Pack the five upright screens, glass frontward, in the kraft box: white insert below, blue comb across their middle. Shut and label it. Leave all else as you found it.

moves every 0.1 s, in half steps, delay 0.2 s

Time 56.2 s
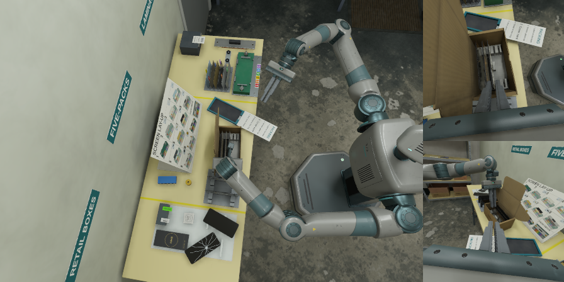C570 R536785399449550430419500559006e635783491 L494821341502592540600501493007e555784260

L503460497502498501500
L502454494503494503500
L502452492505488504500
L501456488507478506500
L502464486510470507500
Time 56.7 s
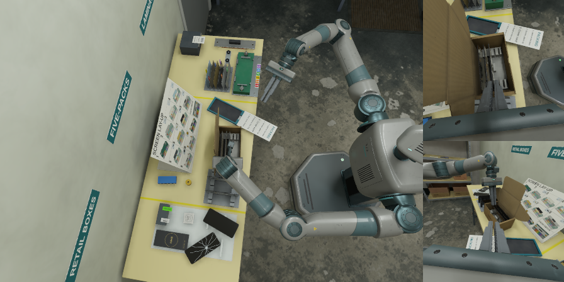C570 R536785399449550430419500559006e635783491 L494816341501591541600501494006e555781260

L501474482512464510500
L502482480514460510500
L502486478514458510500
Re494502498 L503488476516458511500e512530437
L502488471516458511500
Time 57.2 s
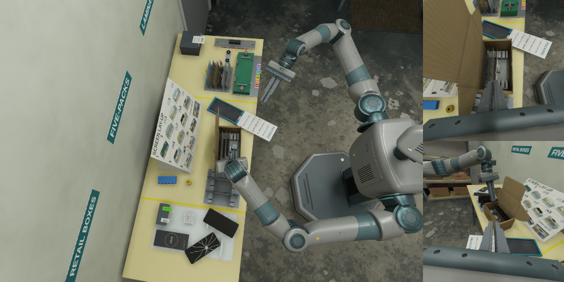C570 R536785399449550430419500559006e635783491 L494810338487588545599506515006e556781249

L504490466516458511500
L505490454516456511500
L508492442516456511500
L509492432516456511500
L511496424514458510500
